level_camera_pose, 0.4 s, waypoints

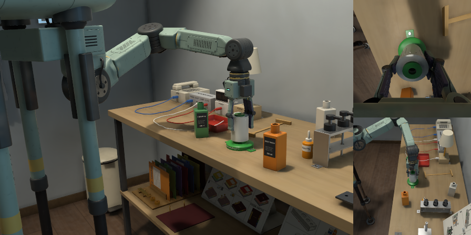R 194 336 1176, 0 100 0, 91 0 42, 56. Camera 1166, -1 25 97, 100 5 0
R548584544500600500591500542056

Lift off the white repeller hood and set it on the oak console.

R550563544500600500599500510047
